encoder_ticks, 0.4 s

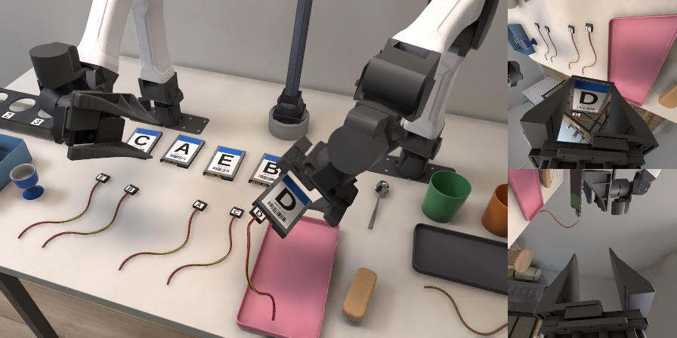R joints -4 -1 137 -53 17 69, 385 -145 231, 35 93 4, -45 14 88, 55. L joints 19 7 92 59 59 11, 355 98 169, 13 -59 -79, 28 79 -55, 69. Camera 829 167 659, -69 -21 -69, -30 95 1
2007,2032,3606,1448,2244,2832,55,2263,2132,3099,2715,2716,2176,69

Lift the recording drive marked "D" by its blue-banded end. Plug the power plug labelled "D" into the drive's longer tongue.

2007,2032,3606,1448,2244,2832,55,2314,2176,3057,2755,2898,2246,59
